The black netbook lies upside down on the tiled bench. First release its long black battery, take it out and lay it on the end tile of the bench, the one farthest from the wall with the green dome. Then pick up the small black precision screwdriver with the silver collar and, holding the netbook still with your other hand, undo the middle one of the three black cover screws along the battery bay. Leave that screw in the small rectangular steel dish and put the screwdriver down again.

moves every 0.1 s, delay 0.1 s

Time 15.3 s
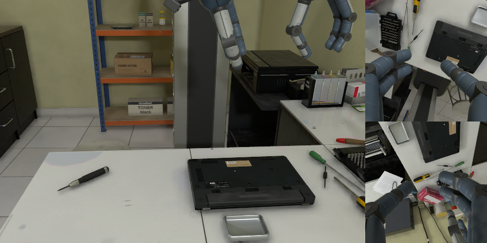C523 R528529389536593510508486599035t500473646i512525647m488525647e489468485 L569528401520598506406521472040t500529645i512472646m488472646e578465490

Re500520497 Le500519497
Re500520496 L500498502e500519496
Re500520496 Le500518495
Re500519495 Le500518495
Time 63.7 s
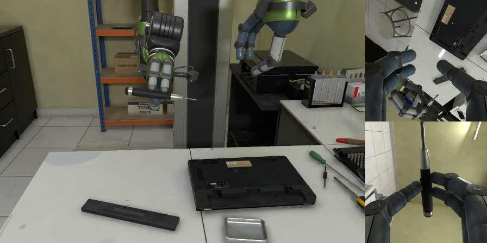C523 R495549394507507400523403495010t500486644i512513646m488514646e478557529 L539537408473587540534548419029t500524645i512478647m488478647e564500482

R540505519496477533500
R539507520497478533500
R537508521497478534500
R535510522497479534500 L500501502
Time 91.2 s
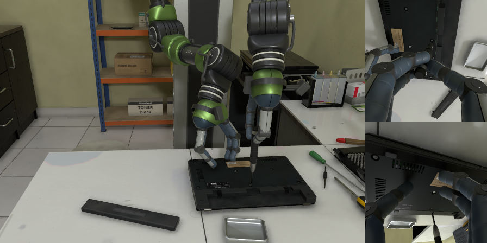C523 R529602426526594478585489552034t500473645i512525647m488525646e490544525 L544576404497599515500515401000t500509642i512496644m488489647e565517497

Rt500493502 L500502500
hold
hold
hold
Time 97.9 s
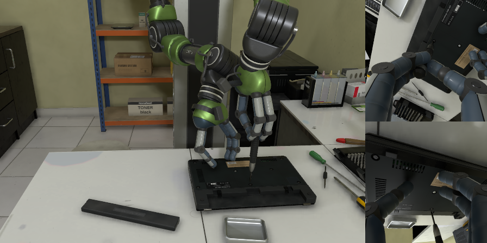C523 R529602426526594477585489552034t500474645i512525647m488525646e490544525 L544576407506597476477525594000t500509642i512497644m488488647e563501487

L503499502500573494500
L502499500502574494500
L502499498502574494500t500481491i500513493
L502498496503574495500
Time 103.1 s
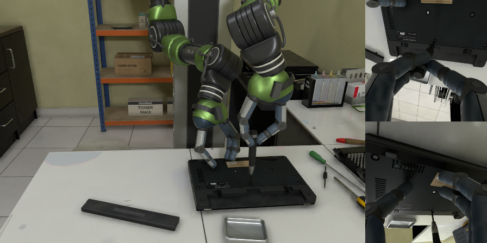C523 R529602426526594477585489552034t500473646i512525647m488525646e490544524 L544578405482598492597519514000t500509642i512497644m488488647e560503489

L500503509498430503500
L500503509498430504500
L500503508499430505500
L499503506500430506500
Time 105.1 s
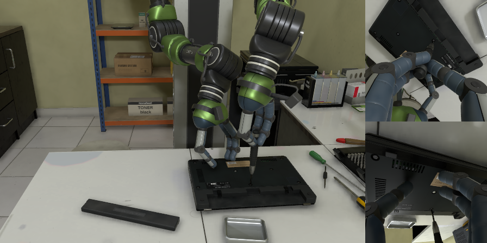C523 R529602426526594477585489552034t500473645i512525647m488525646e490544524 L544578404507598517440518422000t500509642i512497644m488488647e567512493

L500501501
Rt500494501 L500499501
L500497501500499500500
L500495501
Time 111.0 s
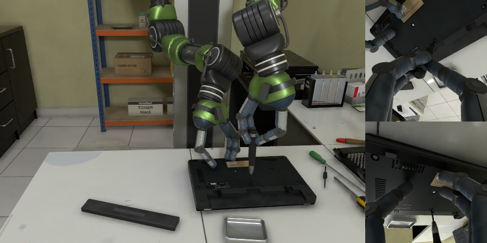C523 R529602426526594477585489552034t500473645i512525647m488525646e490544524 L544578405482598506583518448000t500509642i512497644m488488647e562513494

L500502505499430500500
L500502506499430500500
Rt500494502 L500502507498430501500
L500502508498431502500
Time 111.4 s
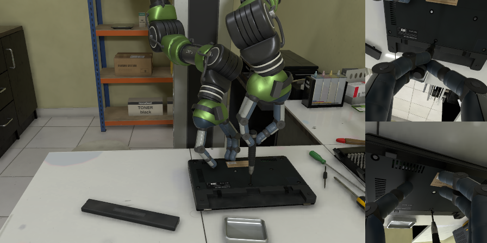C523 R529602426526594477585489552034t500473645i512525647m488525646e490544524 L544578405483598489595519523000t500509642i512497644m488488647e559503489

L501502508498431503500i500510495
L501502508498431505500
L500502507499430505500
L499502506500430506500
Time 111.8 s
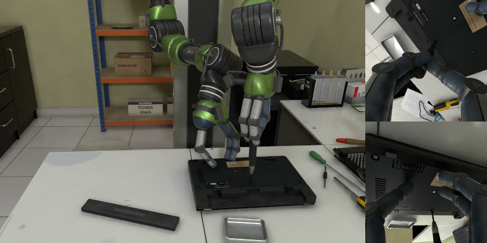C523 R529602426526594477585489552034t500474646i512525647m488525646e490544524 L544578406493597476550524583000t500509642i512497644m488488647e559496485

L499502504501430506500
Rt500494501 L499502503502431506500
L499502501502431506500
L499502499503431506500
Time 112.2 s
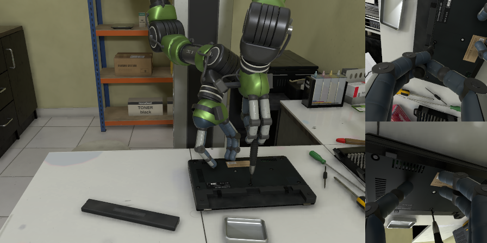C523 R529602426526594477585489552034t500473646i512525647m488525646e490544524 L543578407507597476474525593000t500509642i512497644m488488647e562495485

L499502497504430505500
L499502496505430505500
L499502495505430504500
L499502496504430503500
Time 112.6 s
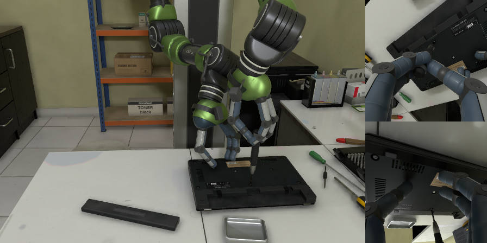C523 R529602426526594477585489552034t500473646i512525647m488525646e490544524 L543578405517598490414520547000t500509642i512497644m488488647e565495484

L500502496503430502500
L501502497502430502500
L501502497501431501500
L501502498501433501500
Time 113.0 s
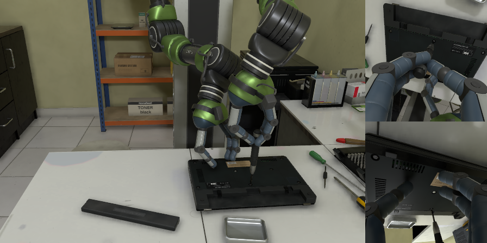C523 R529602426526594477585489552034t500473645i512525647m488525646e490544525 L543578404516598508406518472000t500509642i512497644m488488647e567503488

L501502499500436501500
L501502500499446501500
L501502501499458500500
L500502501499474500500
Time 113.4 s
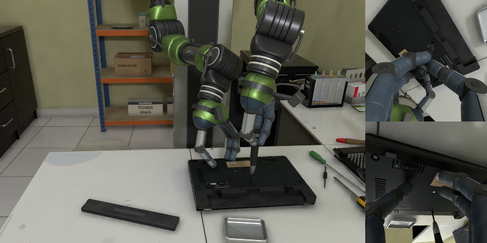C523 R529602426526594477585489552034t500473645i512525647m488525646e490544525 L544578404506598517445517418000t500509642i512497644m488488647e567512493

L500501501
L500499501500495500500
L500497501
L500495501
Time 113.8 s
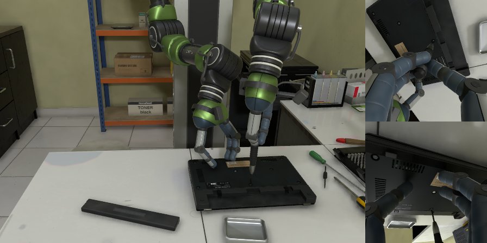C523 R529602426526594477585489552034t500473645i512525647m488525646e490544525 L544578404503598517460517410000t500509642i512497644m488488647e567514495

L499493501500502500500
L499494501500511500500
L499496501500523500500
L499498501500540500500
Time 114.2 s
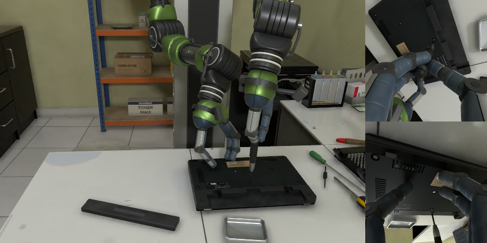C523 R529602426526594477585489552034t500473645i512525647m488525646e490544525 L544576404504598517454517413000t500509642i512497644m488488647e567514495

L498500502499554500500
L498500502499565500500
L498499503498570500500
L498499505498573500500
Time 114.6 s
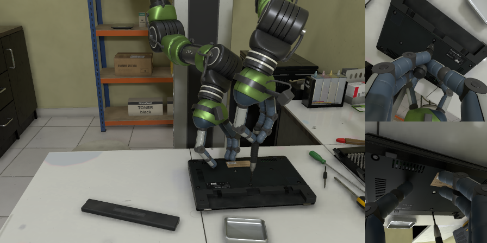C523 R529602426526594477585489552034t500473645i512525647m488525646e490544525 L544576404514598511413518455000t500509642i512497644m488488647e567510491

L499499507497574500500
L500499508496574499500
L500499509496574499500
L501499509496574498500
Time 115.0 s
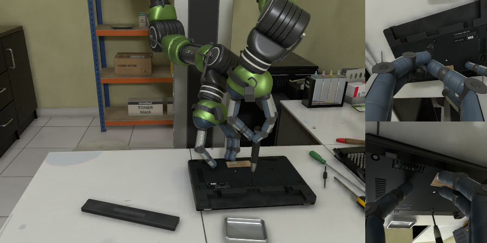C523 R529602426526594478585489552034t500473645i512525647m488525646e490544525 L544576406517598490413520545000t500509642i512497644m488488647e566502487

L501499508497574496500
L501499507497573495500
L501499506498573494500
L502499504499573494500
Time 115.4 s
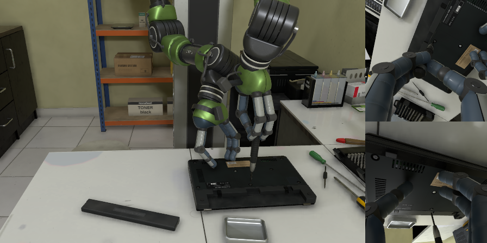C523 R529602426526594477585489552034t500473645i512525647m488525646e490544525 L544576407506597475476525594000t500509642i512497644m488488647e563502487

L502499502501574494500
L502499500502574494500
L501498498503574494500
L501499497503574494500
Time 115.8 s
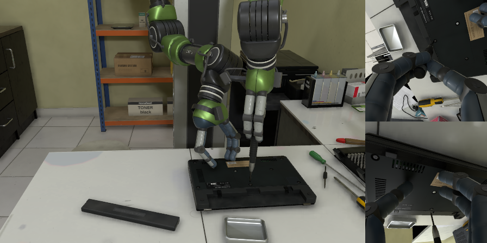C523 R529602426526594477585489552034t500473645i512525647m488525646e490544525 L544576407491597478556524579000t500509642i512497644m488488647e561501487

L501499496503574495500
L501499496503574496500
L501499496502574497500
L501499497501574498500
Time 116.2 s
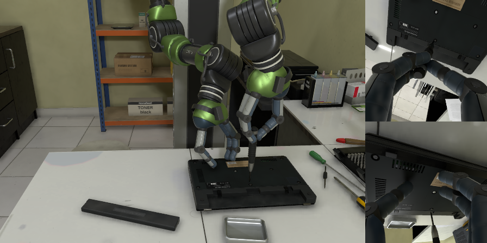C523 R529602426526594477585489552034t500473645i512525647m488525646e490544525 L544576405482598491596519520000t500509642i512497644m488488647e560502489

L502500498500574498500
L501500498500574499500
L501501498500574499500
L500501498499572500500
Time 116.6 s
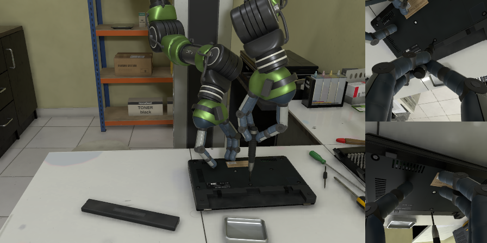C523 R529602426526594477585489552034t500473645i512525647m488525646e490544525 L544576405484598510571518432000t500509642i512497644m488488647e562513494

L500502498499568500500
Rt500494502 L499502499499557500500
L499501499499544500500
L499501500499527500500
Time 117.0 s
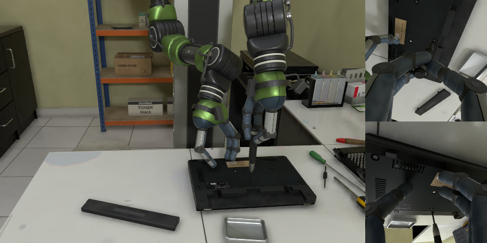C523 R529602426526594477585489552034t500473646i512525647m488525646e490544525 L544577404495598517511518402000t500509642i512497644m488488647e565516496

L500500500
hold
hold
hold
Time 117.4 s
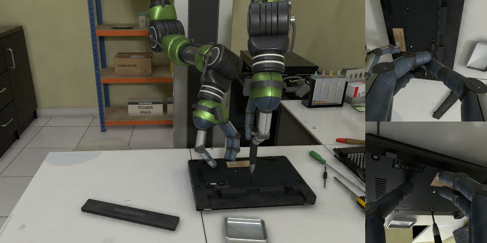C523 R529602426526594477585489552034t500474646i512525647m488525646e490544525 L544577404496598517500517401000t500509642i512497644m488488647e565516496

L500500501
L500501501
Rt500494501
L500502501
L500503501
L500504501
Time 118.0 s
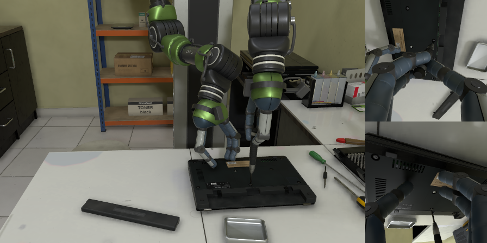C523 R529602426526594477585489552034t500474645i512525647m488525646e490544525 L544577404496598517500517402000t500509642i512497644m488488647e565516496

hold
hold
hold
L501503502500490500500
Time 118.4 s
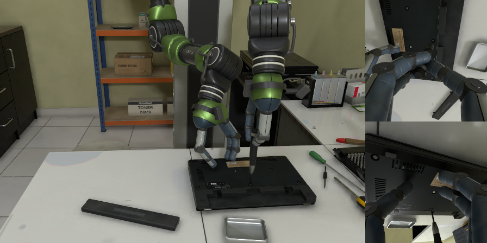C523 R529602426526594477585489552034t500473645i512525647m488525646e490544524 L544577404496598517500517401000t500509642i512497644m488488647e565516496

L501503503500478500500
L501503503500460500500
L501503503500447500500
L501503503500437500500
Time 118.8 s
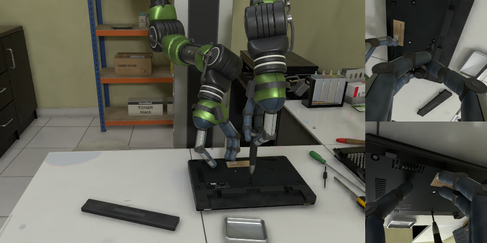C523 R529602426526594477585489552034t500473645i512525647m488525646e490544524 L544577404490598515535517408000t500509642i512497644m488488647e564516496

L501503504500432500500
L501503504500429500500
L501503504500428500500i500509496m500527486
L500503504500428500500
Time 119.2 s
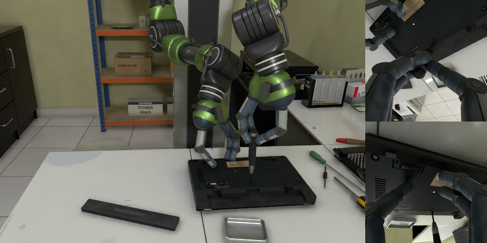C523 R529602426526594477585489552034t500473645i512525647m488525646e490544524 L544577405482598505585518451000t500509642i512497644m488488647e562513494

L500503505499428500500
L500503506499428501500
L501503508498428502500
L501503508498428503500
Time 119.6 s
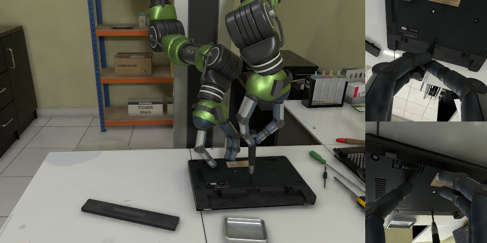C523 R529602426527594477585489552034t500473645i512525647m488525646e490544524 L544577405483598488594520528000t500509642i512497644m488488647e559503489

L501503509498428504500
L501503508499428505500
L501503507500428505500
L500503505501428506500
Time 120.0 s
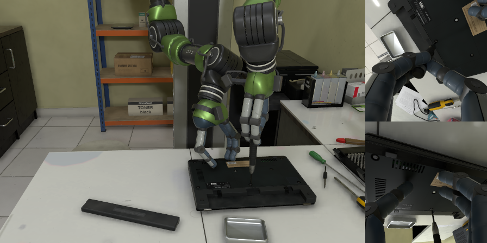C523 R529602426527594477585489552034t500473645i512525647m488525646e490544524 L544578406496597474533526591000t500508642i512497644m488488647e561497486

L500503504501429506500
L499503502502431506500
L499503501503434506500
L499503500503444505500
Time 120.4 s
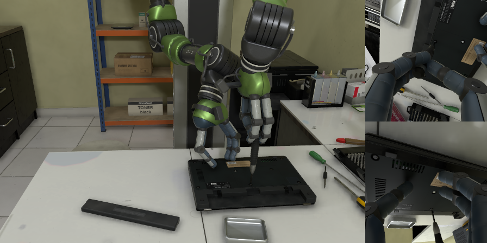C523 R529602426526594477585489552034t500473645i512525647m488525646e490544524 L544577406509597476465525590000t500508642i512497644m488488647e563498485

L500503500503456504500
L500503501502473503500
Rt500495502
L500501502
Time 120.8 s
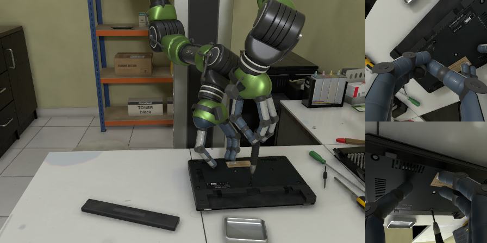C523 R529602426526594477585489552034t500473645i512525647m488525646e490544524 L544577406514598485427521565000t500508642i512497644m488488647e565498485

L500499503
L500495503
L500491502
L500491501500500500500
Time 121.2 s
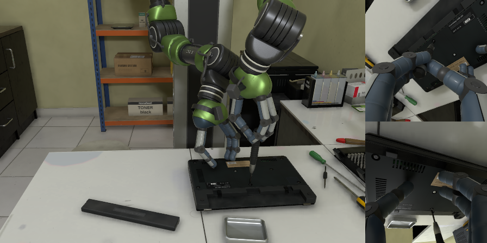C523 R529602426526594477585489552034t500474646i512525647m488525646e490544525 L544577406514598485425520564000t500509642i512497644m488488647e565501486

Rt500494501 L501494502
hold
Rt500494501
hold
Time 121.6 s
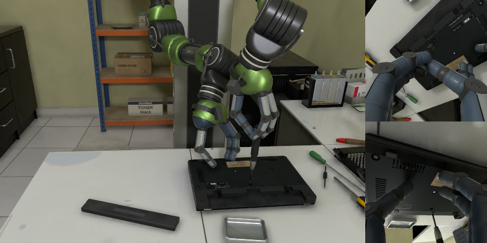C523 R529602426526594477585489552034t500474646i512525647m488525646e490544525 L544575406514598486425520564000t500509642i512497644m488488647e566502487

hold
Rt500494501
hold
hold
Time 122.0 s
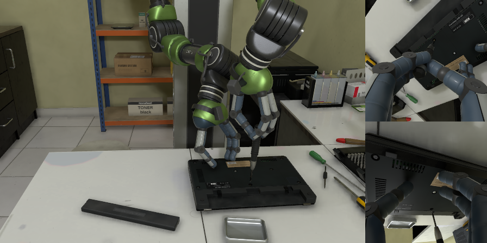C523 R529602426526594477585489552034t500473645i512525647m488525646e490544525 L544575406514598486425520564000t500509642i512497644m488488647e566502487

L500499502
hold
hold
hold
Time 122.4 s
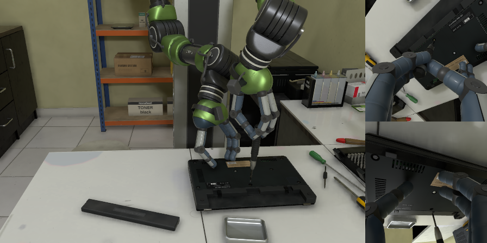C523 R529602426526594478585489552034t500473645i512525647m488525646e490544525 L544575407514598486425520564000t500509642i512497644m488488647e566503487

Rt500494502
hold
hold
hold
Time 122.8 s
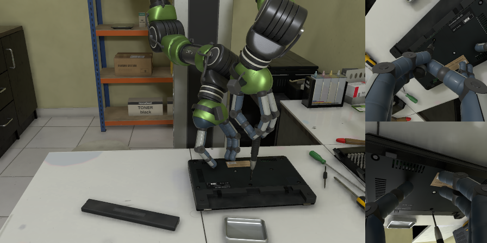C523 R529602426526594477585489552034t500473646i512525647m488525646e490544525 L544575407514598486425520564000t500509642i512497644m488488647e566503487

hold
hold
hold
hold
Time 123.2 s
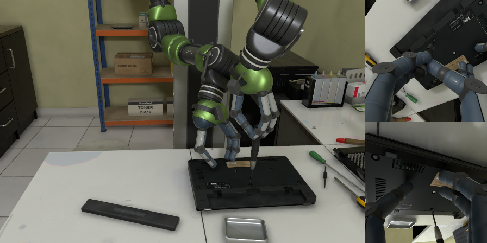C523 R529602426526594477585489552034t500473646i512525647m488525646e490544525 L544575407514598486425520564000t500509642i512497644m488488647e566503487

Lm500527485
hold
hold
hold
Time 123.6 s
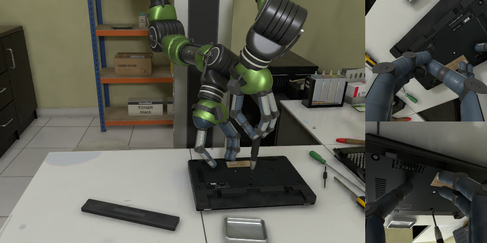C523 R529602426526594477585489552034t500473646i512525647m488525646e490544525 L544575407514598486425520564000t500509642i512497644m488488647e566503487

hold
hold
hold
hold
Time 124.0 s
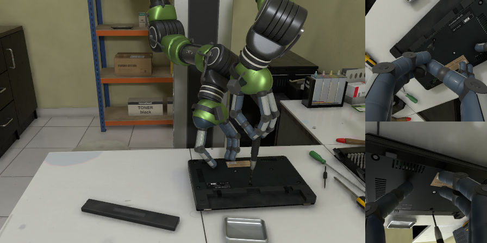C523 R529602426526594477585489552034t500473646i512525647m488525646e490544525 L544575407514598486425520564000t500509642i512497644m488488647e566503487

hold
hold
hold
hold
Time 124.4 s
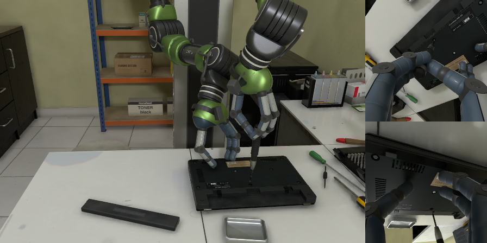C523 R529602426526594477585489552034t500473646i512525647m488525646e490544525 L544575407514598486425520564000t500509642i512497644m488488647e566503487

hold
hold
hold
hold
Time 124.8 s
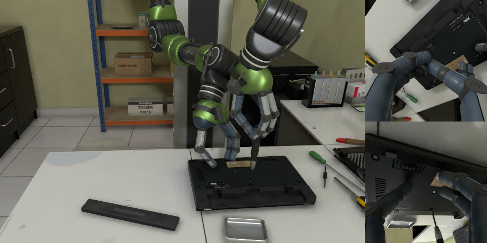C523 R529602426526594477585489552034t500473646i512525647m488525646e490544525 L544575407514598486425520564000t500509642i512497644m488488647e566503487

hold
hold
Rt500493501
hold
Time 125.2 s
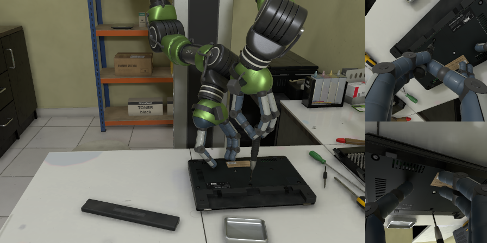C523 R529602426526594477585489552034t500473646i512525647m488525646e490544525 L544575407514598486425520564000t500509642i512497644m488488647e566503487

hold
hold
hold
hold
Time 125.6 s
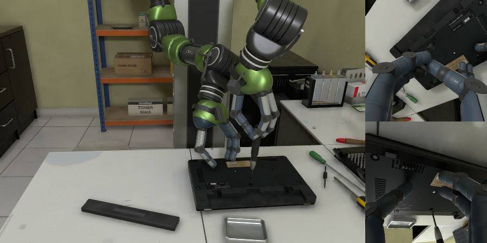C523 R529602426526594478585489552035t500473645i512525647m488525646e490544525 L544575407514598486425520564000t500509642i512497644m488488647e566503487

hold
Rt500494502
hold
hold
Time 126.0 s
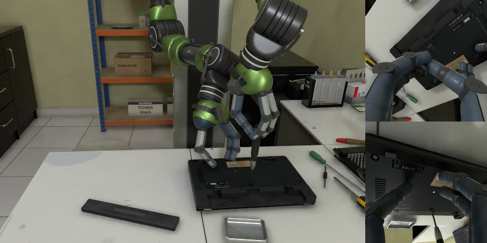C523 R529602426526594478585489552034t500473645i512525647m488525646e490544525 L544575407514598486425520564000t500509642i512497644m488488647e566503487

hold
hold
hold
hold
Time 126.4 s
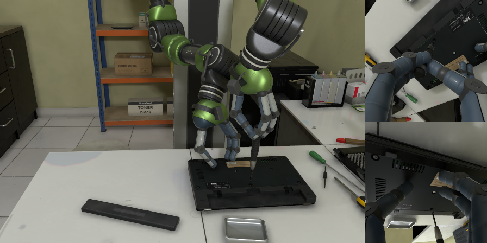C523 R529602426526594477585489552034t500473646i512525647m488525646e490544525 L544575407514598486425520564000t500509642i512497644m488488647e566503487

hold
hold
hold
hold
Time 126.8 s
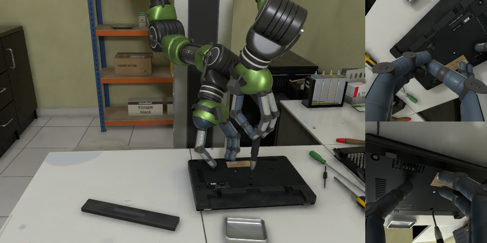C523 R529602426526594477585489552034t500473646i512525647m488525646e490544525 L544575407514598486425520564000t500509642i512497644m488488647e566503487

hold
hold
hold
hold
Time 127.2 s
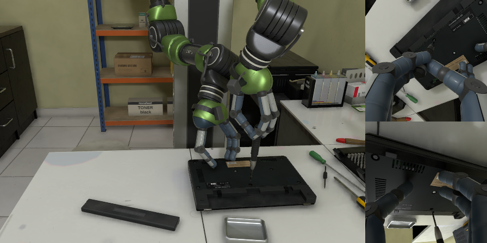C523 R529602426526594477585489552034t500473646i512525647m488525646e490544525 L544575407514598486425520564000t500509642i512497644m488488647e566503487

hold
hold
hold
hold
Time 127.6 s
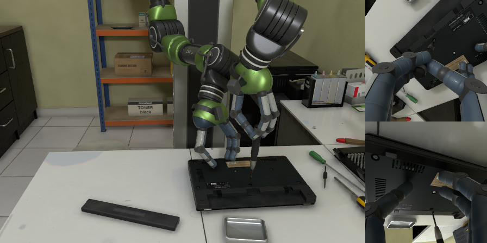C523 R529602426526594477585489552034t500473646i512525647m488525646e490544525 L544575407514598486425520564000t500509642i512497644m488488647e566503487

hold
hold
hold
hold
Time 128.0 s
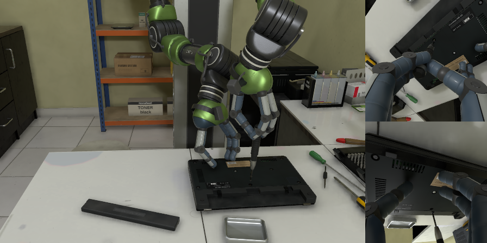C523 R529602426526594477585489552034t500473646i512525647m488525646e490544525 L544575407514598486425520564000t500509642i512497644m488488647e566503487

hold
hold
hold
R499503501 L501498500499500501500
